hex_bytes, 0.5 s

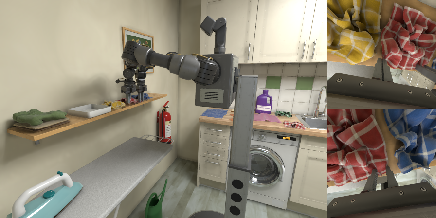R -184 248 1369, -3 100 2, 44 0 90, 25. L -257 229 1229, -12 97 21, 46 -13 88, 2. Base. Camera 1451, 0 23 97, 100 1 0

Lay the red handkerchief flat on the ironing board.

8047D97F4816807808E14800800800800800800FFF800800800
